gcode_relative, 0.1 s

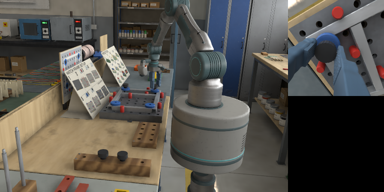R 465 -410 104, -1 2 -100, 43 90 1, 39. Base. Camera -217 1200 598, 40 -86 -31, -90 -43 2

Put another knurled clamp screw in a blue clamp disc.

G91 G1 X3.0 Y-3.1 Z-0.2 A0.0 B0.0 C-12.9 S28.4
